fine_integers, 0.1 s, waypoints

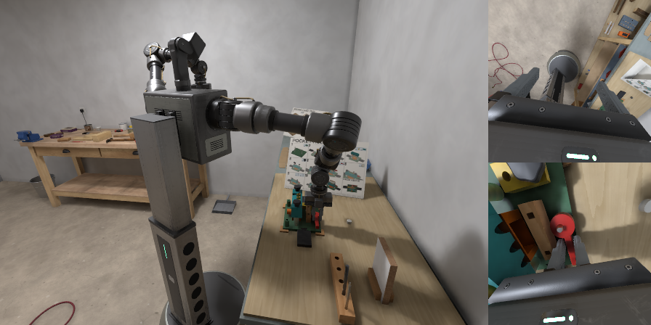R 296 -511 48, 0 0 -100, 48 -88 0, 18. L 359 260 488, 1 0 -100, 57 -82 0, 110. Base. Camera -574 -878 691, 69 62 -37, 65 -76 -5
29629,-51073,4781,30420,7702,-12,1787,35899,25995,48843,29970,9350,74,11000,0,0,0

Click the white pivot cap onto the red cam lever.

29547,-51037,5121,30469,7702,-111,1787,35937,26016,48841,30008,9259,20,11000,-6,0,-1
